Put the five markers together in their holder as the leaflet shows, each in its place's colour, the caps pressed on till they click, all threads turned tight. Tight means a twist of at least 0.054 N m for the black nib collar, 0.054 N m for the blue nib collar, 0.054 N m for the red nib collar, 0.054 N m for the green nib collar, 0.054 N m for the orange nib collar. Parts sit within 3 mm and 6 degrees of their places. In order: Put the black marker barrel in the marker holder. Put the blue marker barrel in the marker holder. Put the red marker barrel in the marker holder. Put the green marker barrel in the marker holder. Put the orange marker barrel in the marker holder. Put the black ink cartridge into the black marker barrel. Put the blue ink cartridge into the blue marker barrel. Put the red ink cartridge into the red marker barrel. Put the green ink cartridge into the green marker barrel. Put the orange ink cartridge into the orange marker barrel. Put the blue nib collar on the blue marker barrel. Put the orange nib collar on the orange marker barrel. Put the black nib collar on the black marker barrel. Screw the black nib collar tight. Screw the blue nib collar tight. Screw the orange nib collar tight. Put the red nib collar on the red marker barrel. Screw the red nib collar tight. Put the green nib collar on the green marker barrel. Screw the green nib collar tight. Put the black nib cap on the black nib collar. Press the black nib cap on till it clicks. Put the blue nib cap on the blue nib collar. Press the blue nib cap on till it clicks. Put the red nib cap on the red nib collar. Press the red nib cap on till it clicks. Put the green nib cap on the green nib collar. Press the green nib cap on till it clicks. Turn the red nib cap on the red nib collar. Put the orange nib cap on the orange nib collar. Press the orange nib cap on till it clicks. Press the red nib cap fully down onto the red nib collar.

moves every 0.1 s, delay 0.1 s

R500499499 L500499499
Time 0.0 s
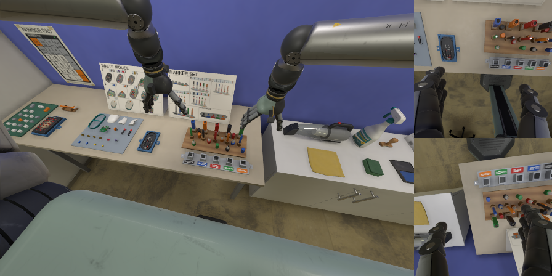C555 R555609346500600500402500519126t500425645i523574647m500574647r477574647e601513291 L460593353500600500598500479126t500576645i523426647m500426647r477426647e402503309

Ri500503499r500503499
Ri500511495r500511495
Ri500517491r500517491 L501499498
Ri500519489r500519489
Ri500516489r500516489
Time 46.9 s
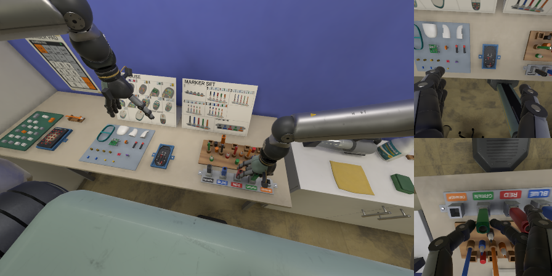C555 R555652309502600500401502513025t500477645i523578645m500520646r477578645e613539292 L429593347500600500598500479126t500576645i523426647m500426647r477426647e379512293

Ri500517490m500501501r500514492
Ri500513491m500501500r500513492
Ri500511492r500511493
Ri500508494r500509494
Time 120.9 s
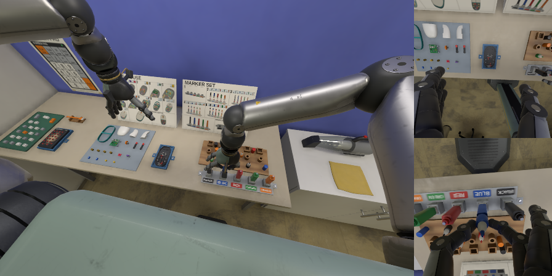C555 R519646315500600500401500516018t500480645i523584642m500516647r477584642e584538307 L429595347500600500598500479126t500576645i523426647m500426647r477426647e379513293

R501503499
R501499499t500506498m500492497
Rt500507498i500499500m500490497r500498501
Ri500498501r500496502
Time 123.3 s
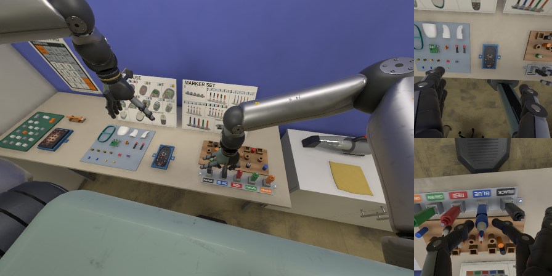C555 R519647315500600500401500515031t500475645i523602629m500524647r477600632e584538307 L429595347500600500598500479126t500576645i523426647m500426647r477426647e379513293

Rr500503497
R502500498i500503497
hold
hold
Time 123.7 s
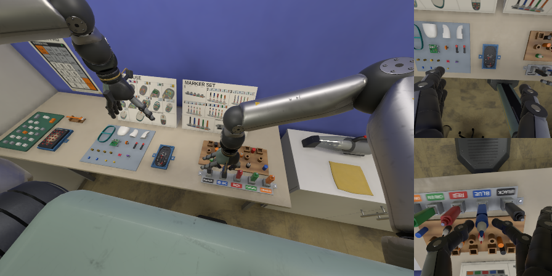C555 R519647315500600500401500515031t500475645i523599632m500524647r477600632e584538307 L429595347500600500598500479126t500576645i523426647m500426647r477426647e380513293

R501498499
R501492499
R501484498
R501473498
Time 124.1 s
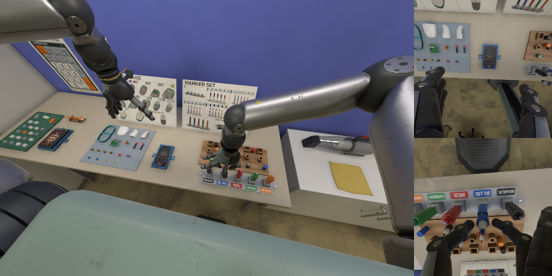C555 R520645315500600500401500515031t500475645i523600631m500524647r477600632e584538307 L429595347500600500598500479126t500576645i523426647m500426647r477426647e379513293

R500466502500498500500r500504496
R497473516500488500500
R495486531500478500500
R494500540500471500500e480494504
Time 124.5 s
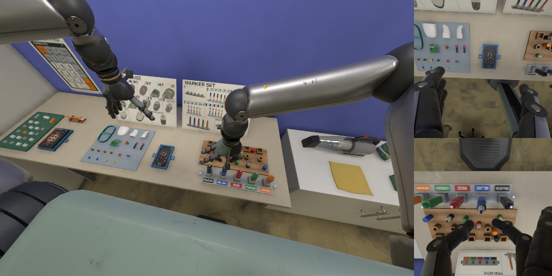C555 R519633320500600500400500503031t500475645i523600631m500524647r477600632e585530306 L429595347500600500598500479126t500576645i523426647m500426647r477426647e379513294

R496510543500468500500e477499506
R501515539500467500500e480504506
R506516534500467500500e484505505
R513515527501468500500e490504503
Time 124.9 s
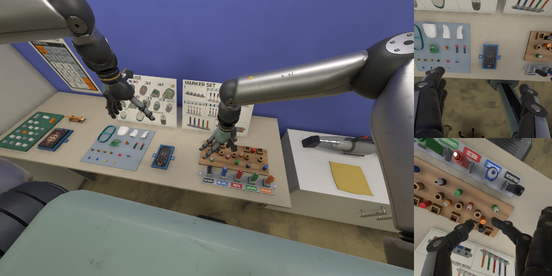C555 R518638337500600499410500457031t500475645i523600631m500524647r477600632e577529307 L429595347500600500598500479126t500576645i523426647m500426647r477426647e380513293

R519514522501467500500e496502501
R527514514501467500500e504500499
R534514508500468500500e515505498
R543516500500467500500e527510496
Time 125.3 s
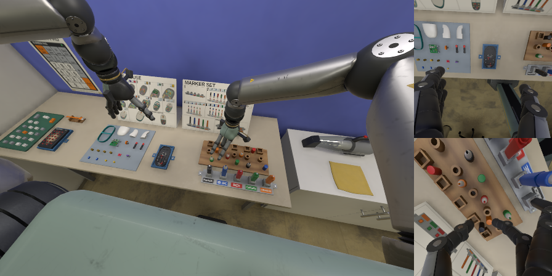C555 R527645346500600500440500420031t500475645i523600631m500524647r477600632e575530307 L429595347500600500598500479126t500576645i523426647m500426647r477426647e380513293

R546517494500469501500e536515493
R539517493500475501500e534520493
R530518494500482500500e524521495
R517515496501489499500e510512498
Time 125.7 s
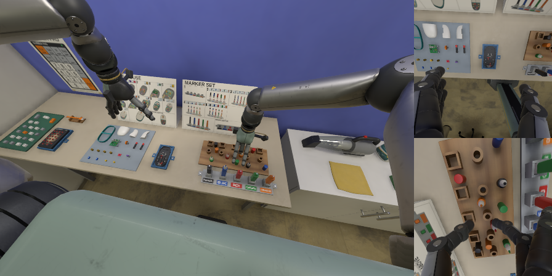C555 R543652345499600500477499403031t500475645i523600631m500524647r477600632e589536305 L429595347500600500598500479126t500576645i523426647m500426647r477426647e379513293

R507511498
R501505499500498500500
hold
hold
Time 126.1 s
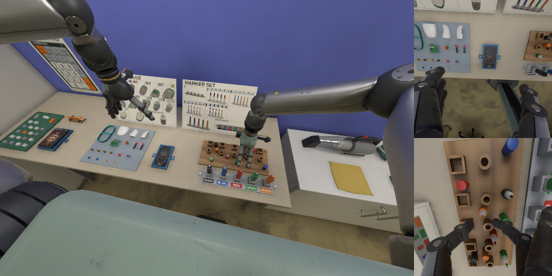C555 R547656345500600500485500401031t500475645i523600631m500524647r477600632e592539304 L429595347500600500598500479126t500576645i523426647m500426647r477426647e379513293

hold
R501504498
R500510498
R500517498
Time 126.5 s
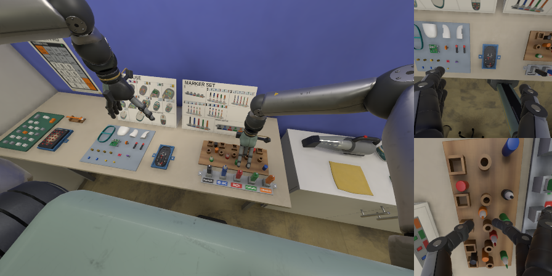C555 R546659345500600500484500401031t500475645i523600631m500524647r477600632e591540305 L429595347500600500598500479126t500576645i523426647m500426647r477426647e379513293

R500520498
R501521498e499521502
R501519499e500523501
R501513498e500517502
